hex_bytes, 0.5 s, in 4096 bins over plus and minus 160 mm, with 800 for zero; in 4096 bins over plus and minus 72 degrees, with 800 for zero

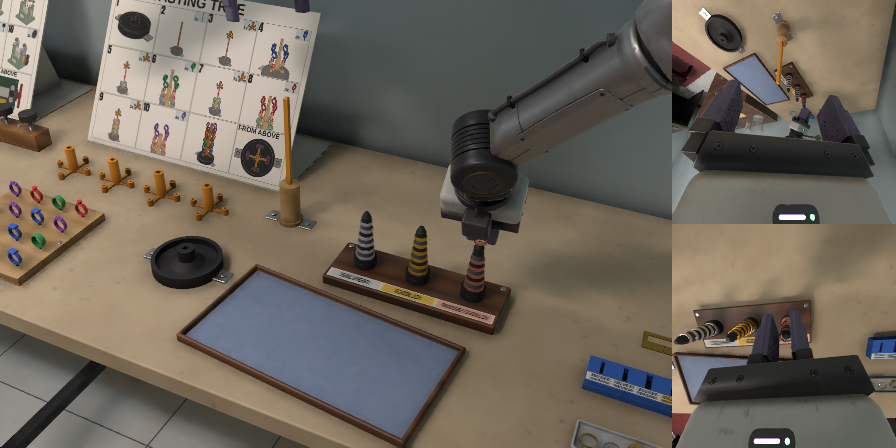R 194 545 776, 18 87 45, 93 0 -36, 17. L -97 350 1042, 10 96 -25, 92 0 38, 94. Base. Camera 670, 0 57 82, 100 0 0

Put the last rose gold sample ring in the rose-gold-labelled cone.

7C07FB8527FF8057FFD87800800800800800800000800800800
